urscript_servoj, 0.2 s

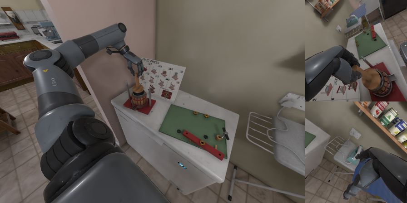R joints 6 76 32 125 79 -97 28, 467 -413 364, 0 0 -100, 100 0 0, 96, tips 17 -13 122, 29 106 123, 6 107 125, -18 107 121. L joints 39 102 -33 76 137 -85 -71, 487 532 270, 0 -2 -100, -46 89 -1, 14, tips 16 -32 123, 25 -63 125, 6 -63 125, -13 -56 121. Torso joints 684. Base. Head 42 43. Camera 112 55 594, 54 48 -69, 67 -75 0
servoj([0.0964, 1.3189, 0.5638, 2.1731, 1.3773, -1.6950, 0.4800]) # right
rq_move(0) # right
set_thumb([0.017, -0.013, 0.122]) # right
set_index([0.029, 0.106, 0.123]) # right
set_middle([0.006, 0.107, 0.125]) # right
set_ring([-0.018, 0.107, 0.121]) # right
servoj([0.6752, 1.7776, -0.5791, 1.3235, 2.3986, -1.4910, -1.2361]) # left
rq_move(217) # left
set_thumb([0.016, -0.032, 0.123]) # left
set_index([0.025, -0.063, 0.125]) # left
set_middle([0.006, -0.063, 0.125]) # left
set_ring([-0.013, -0.056, 0.121]) # left
set_torso([0.684])
set_base([0.000, 0.000, 0.0000])
set_head([0.7280, 0.7560])

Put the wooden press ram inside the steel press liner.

servoj([0.0955, 1.3180, 0.5648, 2.1729, 1.3769, -1.6952, 0.4789]) # right
servoj([0.6631, 1.7825, -0.5821, 1.3347, 2.4041, -1.4743, -1.2428]) # left
rq_move(255) # left
set_thumb([0.023, -0.067, 0.107]) # left
set_index([0.023, -0.040, 0.115]) # left
set_middle([0.006, -0.050, 0.119]) # left
set_ring([-0.014, -0.057, 0.121]) # left
set_base([0.000, 0.000, 0.0001])
